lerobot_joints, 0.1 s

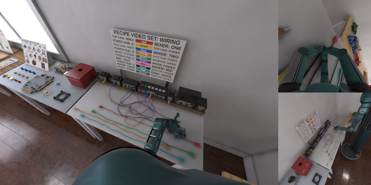R joints 44 7 83 -34 -55 139, 251 -408 19, -56 -65 -52, -82 37 43, 1, tips 0 -12 152, 0 0 146, -12 7 151. Torso joints 753. Base. Head -18 50. Camera 103 -22 794, 62 -20 -76, -30 -95 0
{"j1.pos": 43.9, "j2.pos": 6.9, "j3.pos": 83.3, "j4.pos": -34.2, "j5.pos": -54.9, "j6.pos": 139.5, "grip.pos": 1, "thumb_x.pos": 0.0, "thumb_y.pos": -12.2, "thumb_z.pos": 152.0, "index_x.pos": 0.4, "index_y.pos": 0.2, "index_z.pos": 145.9, "middle_x.pos": -11.7, "middle_y.pos": 6.7, "middle_z.pos": 151.1, "t1.pos": 752.7, "forward.pos": 0.0, "left.pos": 0.0, "turn_left.pos": 0.0, "pan.pos": -17.7, "tilt.pos": 49.8}

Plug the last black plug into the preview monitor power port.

{"j1.pos": 43.9, "j2.pos": 6.7, "j3.pos": 84.1, "j4.pos": -34.0, "j5.pos": -55.2, "j6.pos": 139.3, "grip.pos": 9, "thumb_x.pos": 0.0, "thumb_y.pos": 10.8, "thumb_z.pos": 138.1, "index_x.pos": -14.8, "index_y.pos": -8.7, "index_z.pos": 133.1, "middle_x.pos": 15.8, "middle_y.pos": -8.4, "middle_z.pos": 130.8, "t1.pos": 752.6, "forward.pos": 0.0, "left.pos": 0.0, "turn_left.pos": 0.0, "pan.pos": -17.7, "tilt.pos": 49.8}
